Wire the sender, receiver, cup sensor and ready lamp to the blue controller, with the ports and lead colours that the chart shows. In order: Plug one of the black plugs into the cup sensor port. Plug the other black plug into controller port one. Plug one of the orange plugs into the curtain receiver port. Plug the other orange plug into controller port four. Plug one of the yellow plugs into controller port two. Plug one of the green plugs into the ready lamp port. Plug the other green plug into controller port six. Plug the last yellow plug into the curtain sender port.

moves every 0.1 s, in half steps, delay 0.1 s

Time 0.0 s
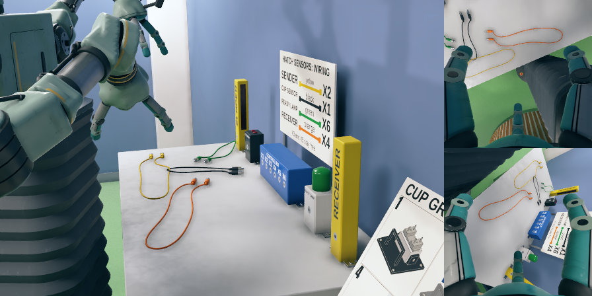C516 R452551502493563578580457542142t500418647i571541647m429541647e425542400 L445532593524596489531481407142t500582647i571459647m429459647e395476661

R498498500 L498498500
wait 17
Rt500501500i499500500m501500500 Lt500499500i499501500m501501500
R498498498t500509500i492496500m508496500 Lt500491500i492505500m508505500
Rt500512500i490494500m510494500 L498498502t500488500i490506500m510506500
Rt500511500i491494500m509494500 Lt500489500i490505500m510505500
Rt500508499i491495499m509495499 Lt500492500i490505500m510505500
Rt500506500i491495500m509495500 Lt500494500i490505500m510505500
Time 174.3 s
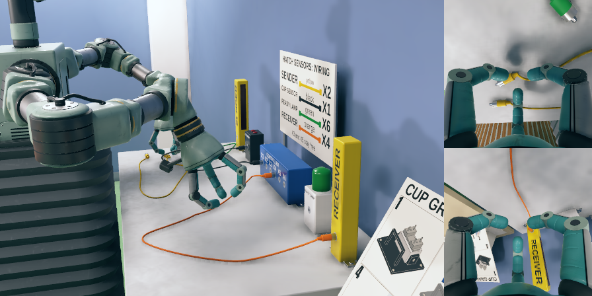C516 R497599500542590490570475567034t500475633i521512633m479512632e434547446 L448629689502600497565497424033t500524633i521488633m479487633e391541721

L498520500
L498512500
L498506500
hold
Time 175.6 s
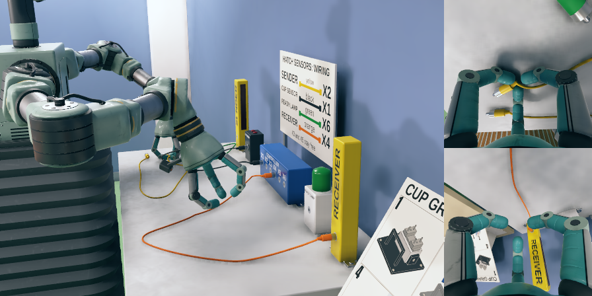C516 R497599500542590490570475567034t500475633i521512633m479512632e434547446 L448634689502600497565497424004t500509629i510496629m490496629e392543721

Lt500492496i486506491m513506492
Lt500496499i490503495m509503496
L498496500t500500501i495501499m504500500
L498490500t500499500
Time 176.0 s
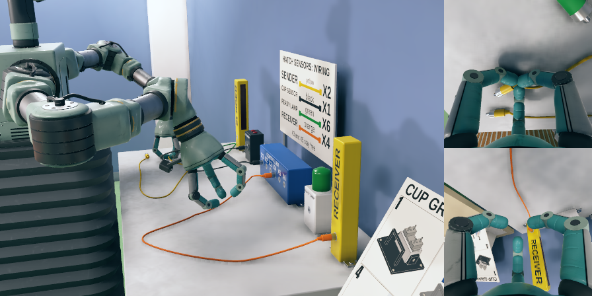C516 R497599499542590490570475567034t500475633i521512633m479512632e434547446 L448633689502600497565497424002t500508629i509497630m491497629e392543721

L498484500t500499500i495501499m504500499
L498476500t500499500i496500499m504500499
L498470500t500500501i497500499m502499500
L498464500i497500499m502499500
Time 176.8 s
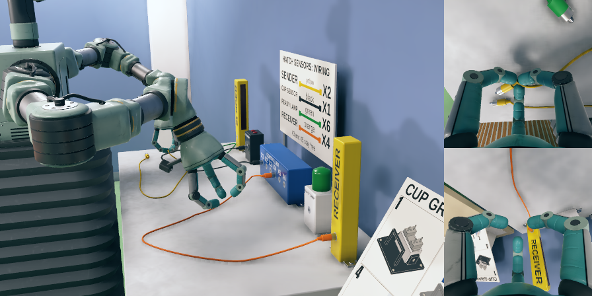C516 R497599499542590490570475567034t500475633i521512633m479512632e434547446 L448626689502600497565497424006t500510632i510495633m489496632e389540721

hold
hold
hold
L502490496
L507482490500502498500
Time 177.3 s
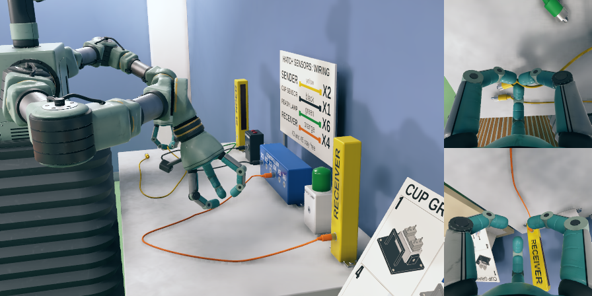C516 R497599499542590490570475567034t500475633i521512633m479512632e434547446 L448623689502600497565497424006t500510632i511495633m489495633e389539722

L518468473500508498500
L529458454502516494500
L543456433507530490500
L552462419511544483500e572470475
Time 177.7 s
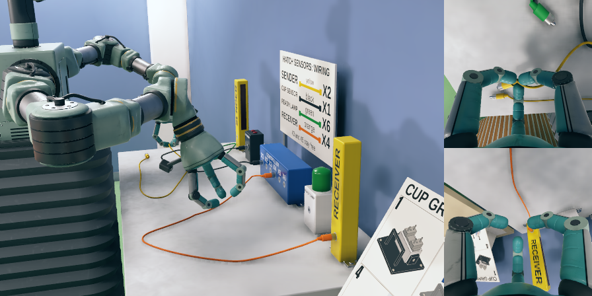C516 R497598500542590490570475567034t500475633i521512633m479512632e434547446 L452619685504600498561496421006t500510632i511495633m489495633e393536720

L554470411516556475500
L552476413520562469500
L548482415526566466500
L548486419528568466500
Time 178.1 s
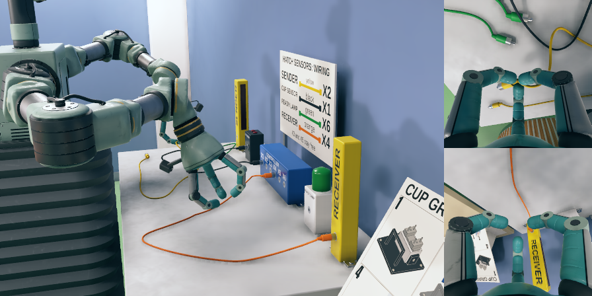C516 R497599499542590490570475567034t500475633i521512633m479512632e434548446 L461614671518598504533498406006t500510632i511495633m489495633e405532715

L549490421530570468500
L549492423528572474500
L551494423527572482500
L551494421525574488500e578476441
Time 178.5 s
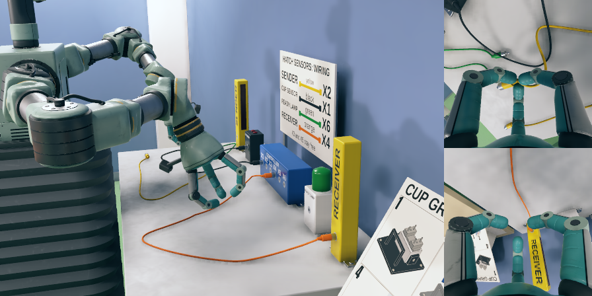C516 R497599499542590490570475567034t500475633i521512633m479512632e434548446 L470612658537592509494512401006t500510632i511495633m489495633e418530708

L555496422524574496500
L555496424522576502500
L557498426519574509500
L557500428515574519500
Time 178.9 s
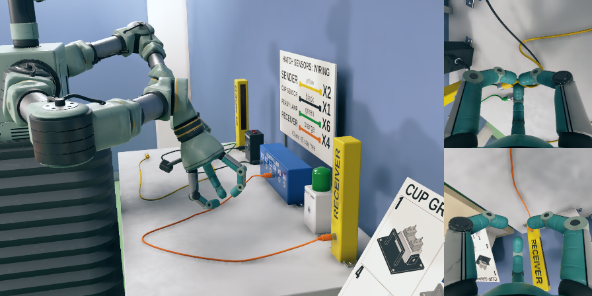C516 R497599499542590490570475567034t500475633i521512633m479512632e434547446 L479612644542591504454525415006t500510632i511495633m489495633e430525697

L559502430510572527500
L563502432506572532500
L567506430502570532500
L571510429500568530500
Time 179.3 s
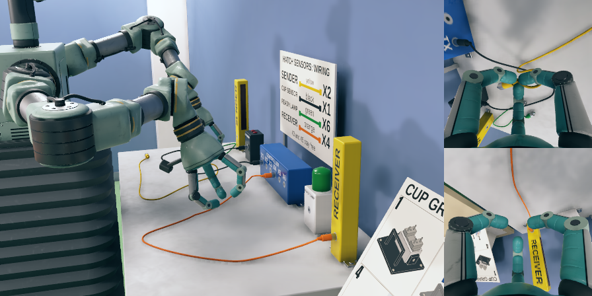C516 R497599499542590490570475567034t500475633i521512633m479512632e434547446 L489613633528596496420521443006t500510632i511495633m489495633e440521684

L575518431498562524500
L579526435497554516500
L574534449497540508500
L565536462498526504500
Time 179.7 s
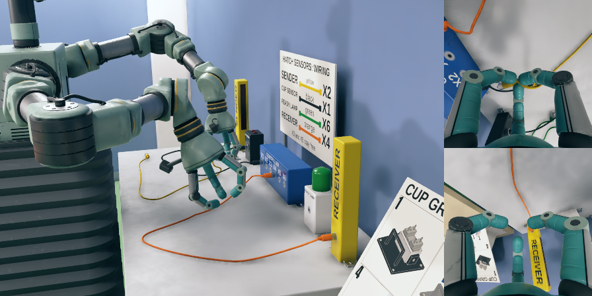C516 R497599499542590490570475567034t500475633i521512633m479512632e434547446 L502617621511599489404508473006t500510632i511495633m489495633e450529670

L547530481500514500500
L529520492
L514510499
hold
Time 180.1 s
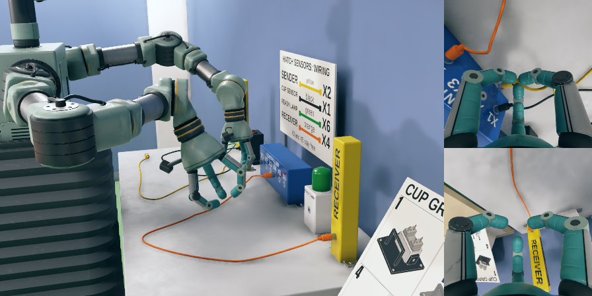C516 R497599499542590490570475567034t500475633i521512633m479512632e434547446 L510622617509599488402507482006t500510632i511495633m489495633e453534664

hold
hold
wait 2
L496498504
hold
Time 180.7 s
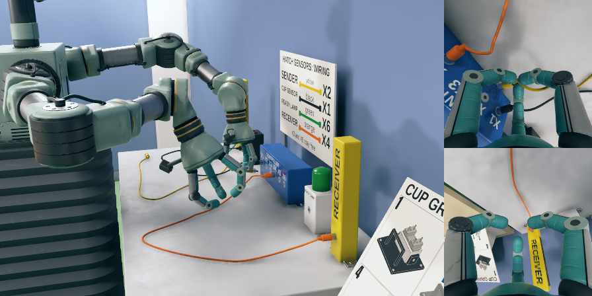C516 R497599499542590490570475567034t500475633i521512633m479512632e434547446 L510622617510599488402507482006t500510632i511495633m489495633e453535664

hold
L496496504
hold
hold
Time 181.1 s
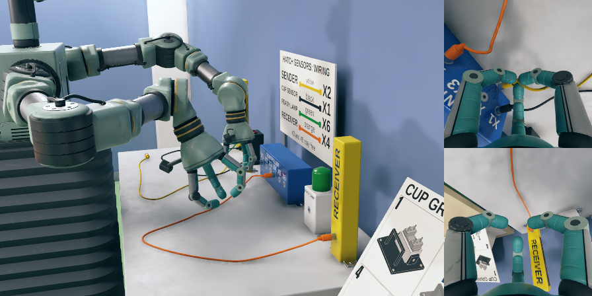C516 R497599499542590490570475567034t500475633i521512633m479512632e434547446 L510622617510599488402507482006t500510632i511495633m489495633e453535664

hold
L502496504503502490500
L506496504505504478500
L510496507508506468500
L512494507506506468500
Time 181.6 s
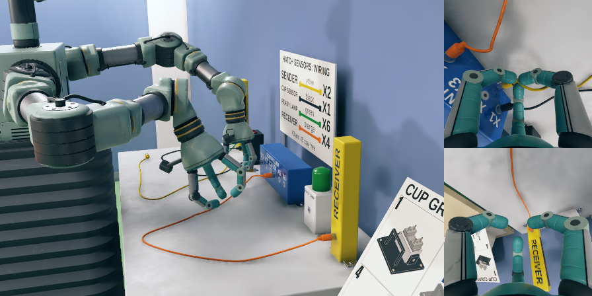C516 R497599499542590490570475567034t500475633i521512633m479512632e434547446 L511622618514598489402512483006t500510632i511495633m489495633e453534665

L512494507504506476500
L514496505
L514498505500502494500
L516498505
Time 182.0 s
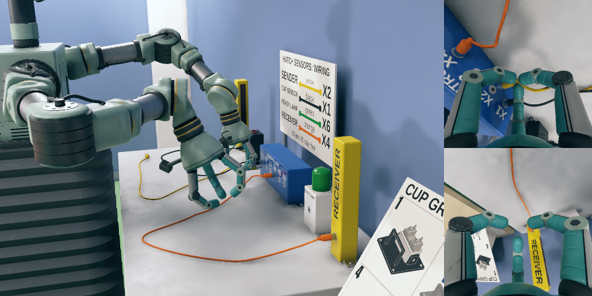C516 R497599499542590490570475567034t500475633i521512633m479512632e434547446 L514622619528596491405527487006t500510632i511495633m489495633e452532667

L512498505
L510496505
L506496504
L508496503
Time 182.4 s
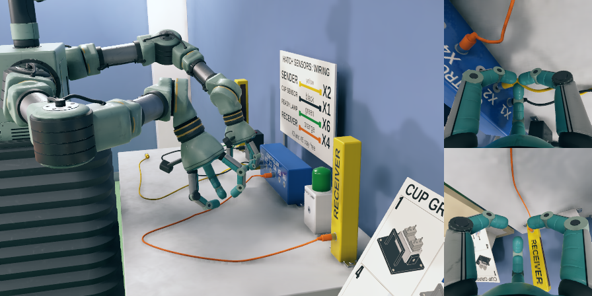C516 R497599499542590490570475567034t500475633i521512633m479512632e434547446 L517622619529595491405527487006t500510632i511495633m489495633e452533666

L510496503
L518496505
L524496508i498499499
L530496508
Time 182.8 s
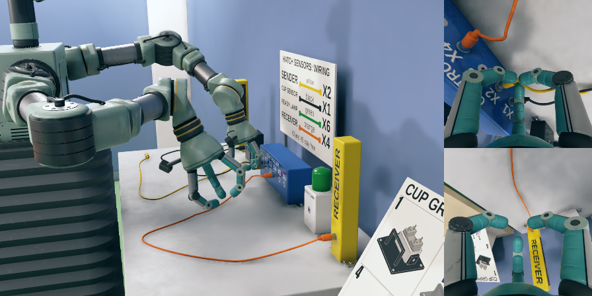C516 R497598499542590490570475567034t500475633i521512633m479512632e434547446 L518622619528595491405527487007t500511633i511496633m489497632e453534665

L526496508
Li497498499m503497500
L506496506t500496499i496498499
L496496504t500496498m504497499
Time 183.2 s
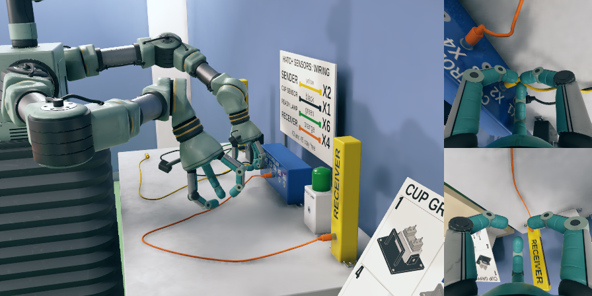C516 R497598499542590490570475567034t500475633i521512633m479512632e434547446 L520622620528596491404526487008t500513633i512498632m489499632e453535664

L488498501t500495498i495498498
L482498499t500496498
L482496499t500497499i496499499
Lt500499499i497500499m503499500
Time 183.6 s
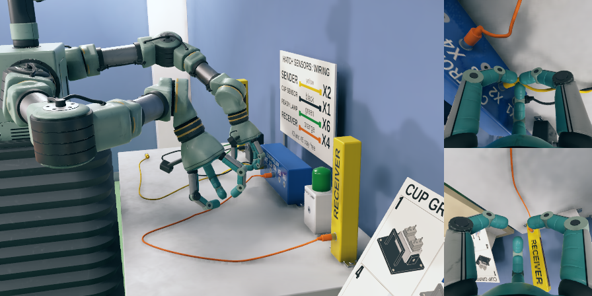C516 R498599499542590490570475567034t500475633i521512633m479512632e434547446 L519622619529595491405527487006t500510633i511495633m489496632e453533665

Li498500499m501499500
hold
Lt500502501i499500499m501500500
Li498500499
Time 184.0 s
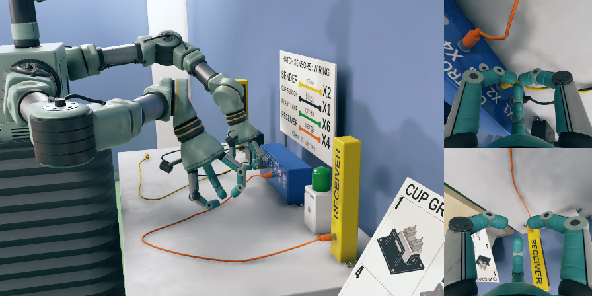C516 R497599499542590490570475567034t500475633i521512633m479512632e434547446 L518622619529595491405527487006t500509632i511495633m489494633e453533666

Lt500507501i504496499m496498499
R498496502 L494498502t500506500
Li504496499m495498499
Li502499500
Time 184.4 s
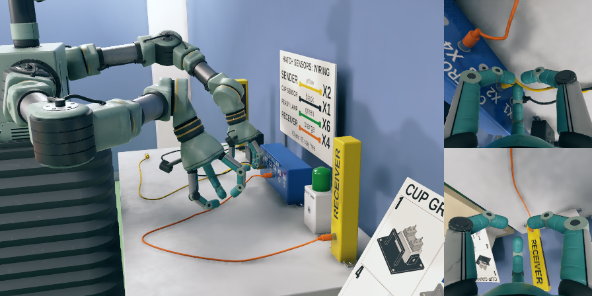C516 R497599499542590490570475567034t500475633i521512633m479512632e434547446 L518622619529595491405527487016t500516633i513492632m487491632e453533666

L496498502
hold
hold
L490492501
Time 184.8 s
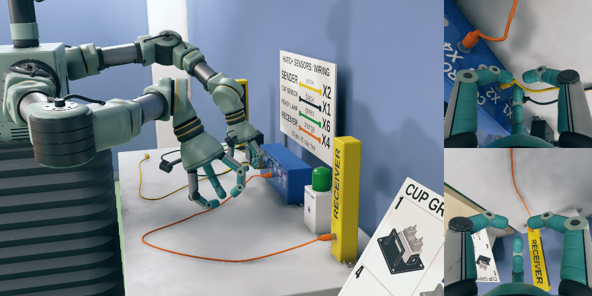C516 R497599499542590490570475567034t500475633i521512633m479512632e434547446 L518621619529595491405527487018t500516633i515491632m486491632e453533666

L482482505500498500500m498501501
L459464513500494500500
L438448526498486498500t500505500i504498500m495499500
L417438546498474496500t500508500i507496500m494496500
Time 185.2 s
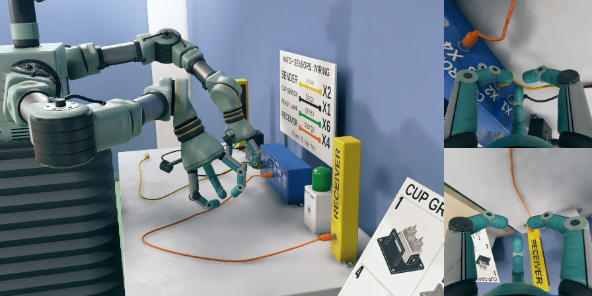C516 R498599499542590490570475567034t500475633i521512633m479512632e434547446 L514619620529595491405527485019t500517633i515491632m484491633e450528669

L405438566497458492500m495496500
L404446582493444487500
L408456590489432483500t500502500
L413466594485424481500
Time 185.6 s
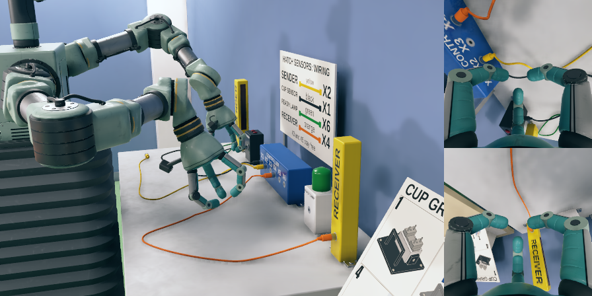C516 R497598499542590490570475567034t500475633i521512633m479512632e434547446 L500609631535593497413532463033t500524633i521487632m478488633e440518683

L419472595483422481500
L423476597479420485500
L427478599477418488500
L429480599474418492500
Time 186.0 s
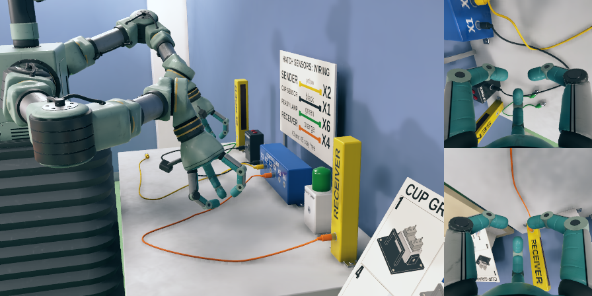C516 R497599499542590490570475567034t500475633i521512633m479512632e434547446 L487605647544589505441533426034t500525633i522487632m478487633e426518698

L431482602474418496500
L431484602476418498500
L431484602478418500500
L431484604482418501500
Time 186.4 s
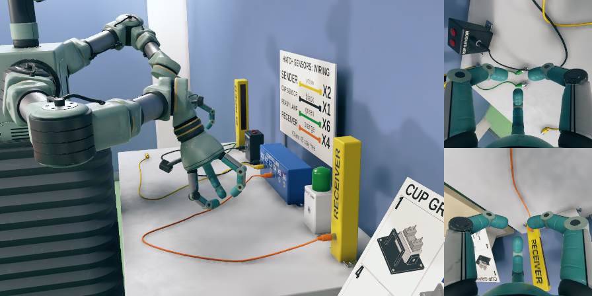C516 R497598499542590490570475567034t500475633i521512633m479512632e434547446 L476602664542590513483522404034t500525633i522487632m478487633e411521710

L431486606484422499500e413512542
L430486610488428495500e403524543
L428488613490434493500e393540543
L428488609495448492500
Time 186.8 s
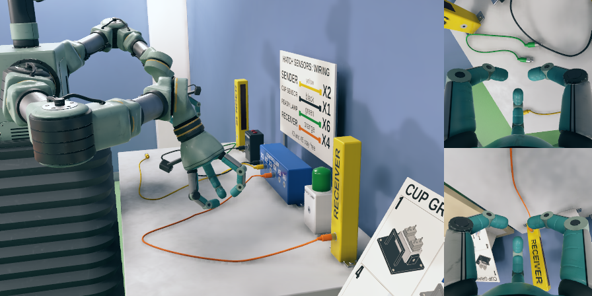C516 R497598499542590490570475567034t500475633i521512633m479512632e434547446 L465600682536591522527512404034t500525633i522487632m478487633e394525718

L435488600496464494500
L451490573498480494500
L467492548e441532512
L482494523
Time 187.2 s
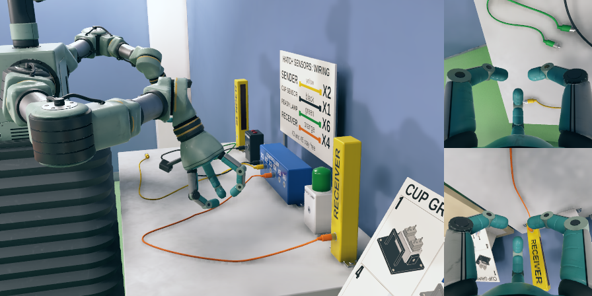C516 R497598500542590490570475567034t500475633i521512633m479512632e434547446 L456598697534590526546508411034t500525633i522487632m478487633e380531722

hold
hold
hold
hold
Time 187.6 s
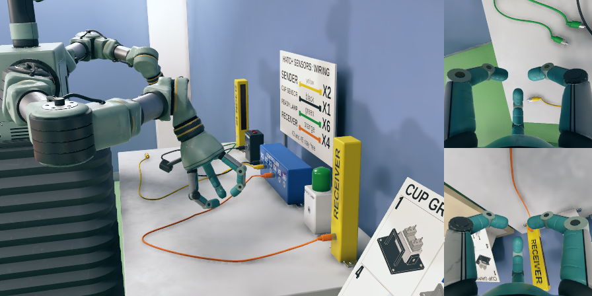C516 R497598499542590490570475567034t500475633i521512633m479512632e434547446 L454598700535590527547508412034t500525633i522487632m478487633e376533723

hold
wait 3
L500496498
hold
hold
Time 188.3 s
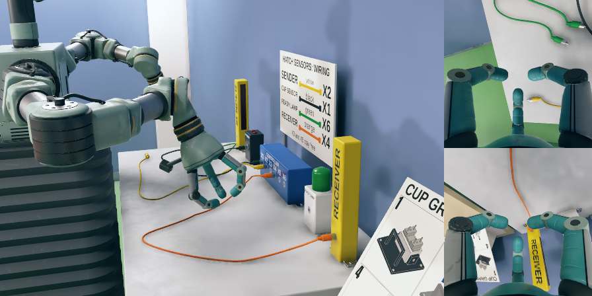C516 R497598499542590490570475567034t500475633i521512633m479512632e434547446 L454598700535590527547508412034t500525633i522487632m478487633e376533723

L498498500
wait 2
B500493500
B500481499
B499466499
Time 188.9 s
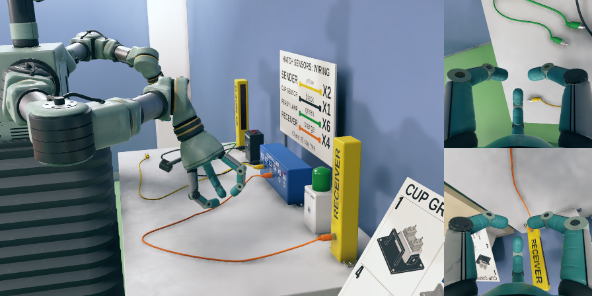C516 R498598498542590489570475567034t500475633i521512633m479512632e435547443 L455598699535590526547507412034t500525633i522487632m478487633e377533720

B499453498
B499443498
B499438498
B499436498
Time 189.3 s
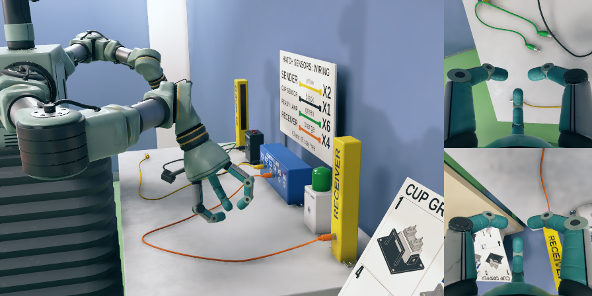C516 R502599474542590490570475566034t500475633i521512633m479512632e437547422 L460597675535590527546508412034t500525633i522487632m478487633e382533700

B499439498
B499446498
L496500504500500500500 B499456498
B500468498
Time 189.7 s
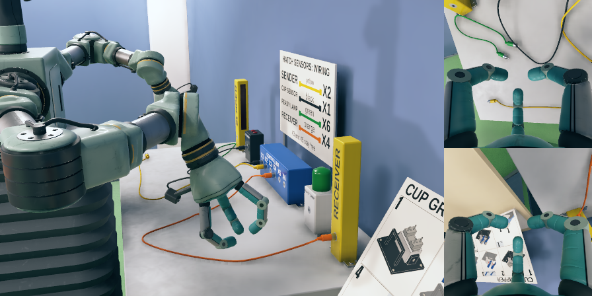C516 R505599452542590490571475566034t500475633i521512633m479512632e442547400 L465597653535590527546509412034t500525633i522487632m478487633e387533678

B500482499
hold
hold
hold
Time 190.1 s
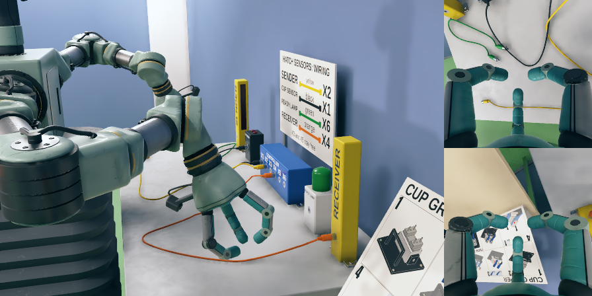C516 R506598448542590489571475566034t500475633i521512633m479512632e443547396 L466598649535590527546509411034t500525633i522487632m478487633e387534673

hold
hold
hold
hold
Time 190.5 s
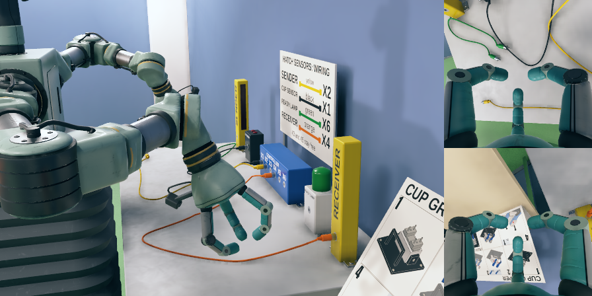C516 R506598448542590489571475566034t500475633i521512633m479512632e442547396 L465598649535590526546508411034t500525633i522487632m478487633e388533673

hold
hold
L501502508t500499500m501500500
L507506517
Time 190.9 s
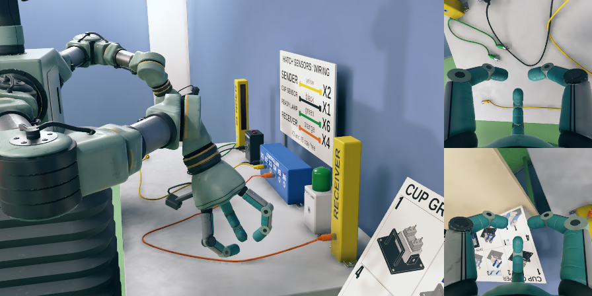C516 R506598448542590489571475566034t500475633i521512633m479512632e442547396 L466598649535590526546508411034t500525633i522487632m478487633e388533673

L518518535496496504500
L528528554491492507500
L541540575483480517500
L548548587474472524500
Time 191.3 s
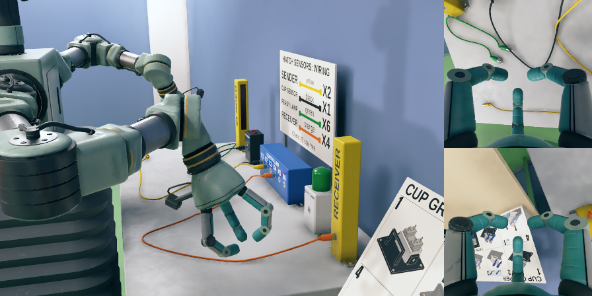C516 R506598448542590489571475566034t500475633i521512633m479512632e442547396 L470602657530592524549507413033t500524633i522487632m479487633e390534673

L552554590470464534500
L551558582467462538500
L546556565472466534500
L539552551478472529500
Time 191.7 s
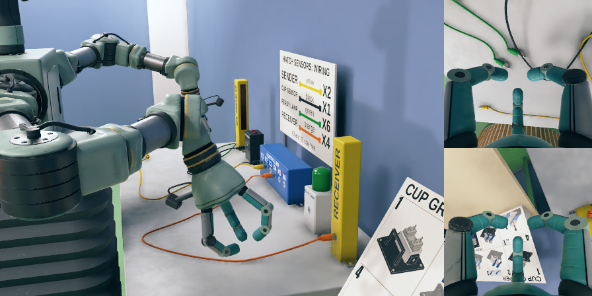C516 R506598448542590489571475566034t500475633i521512633m479512632e442547396 L478612670506599511565504424033t500524633i522487632m479487633e406534670

L528542532487480519500
L517530519493488512500
L507516509
hold
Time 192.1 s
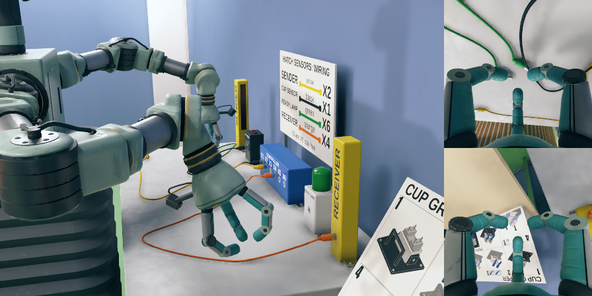C516 R506598448542590489571475566034t500475633i521512633m479512632e442547396 L482619674496600504571506430033t500524633i522487632m479487633e417537666

hold
hold
L501498512500500498500t500497500i497502500m503502500
L506502526500500496500t500495500i496502500m504503500
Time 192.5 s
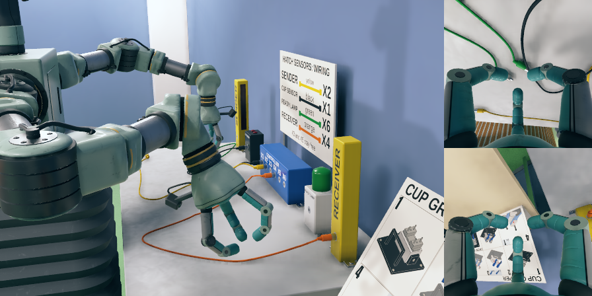C516 R506598448542590489571475566034t500475633i521512633m479512632e442547396 L482619675496600504571506430032t500524633i521488632m479488633e417538665

L511506547498500494500i496502500m504503500
L512512559499502492500t500500499i499501499m502501499
L512520561t500497497i494504496m507504496
L510530555t500500499i499501499m502501499
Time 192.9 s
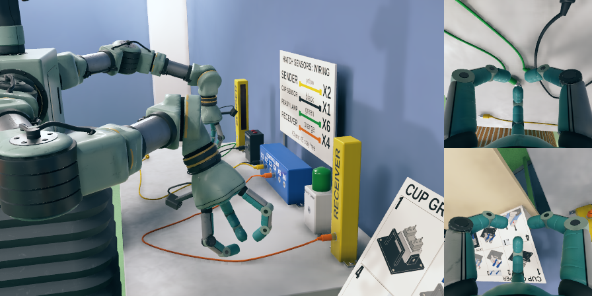C516 R506598448542590489571475566034t500475633i521512633m479512632e442547396 L484621683500600503571503429023t500520631i517490631m484491632e419540665

L508538537500500496500t500497499i495503498m505503497
L505542520t500500502i501499502m497499502
L498536500t500499500i499501500m501501500
L495526486t500501501i502499502m497498502
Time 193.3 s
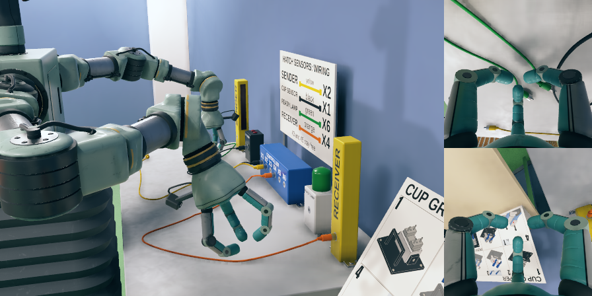C516 R506598448542590489571475566034t500475633i521512633m479512632e442547396 L486628688501600503571502429019t500518632i515491631m486492631e422546663

L490514471t500501501
L488510465
L487510459m499499501
L489510461
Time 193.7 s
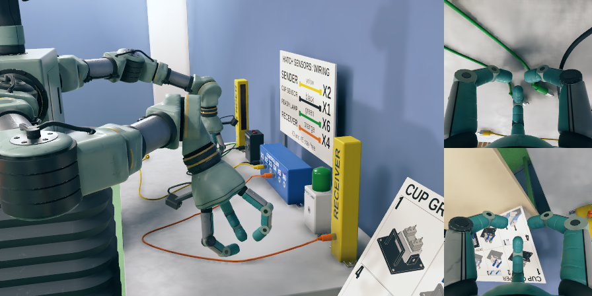C516 R506598448542590489571475566034t500475633i521512633m479512632e442547396 L484631683501600504571502429022t500519633i516491632m484491632e420546664

L490510465
L492508473
L493504483
hold
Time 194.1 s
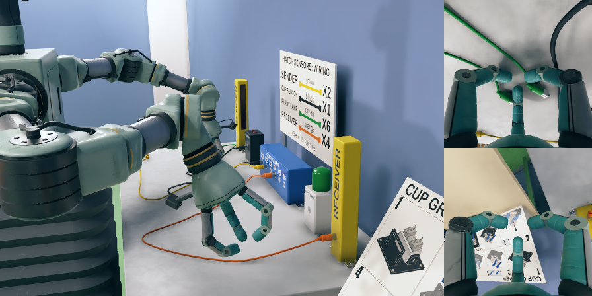C516 R506598448542590489571475566034t500475633i521512633m479512632e442547396 L483633679501600504571502429021t500519632i516491632m484490632e418546665

hold
hold
hold
L497498492500502500500
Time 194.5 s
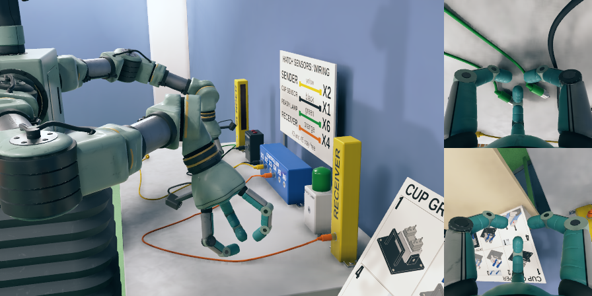C516 R506598448542590489571475566034t500475633i521512633m479512632e442547396 L483633678501600503571502429021t500519632i516491632m484490632e418546665

L495498486500504502500t500501501
L493498480500506502500
L495500480500506502500
L495502484
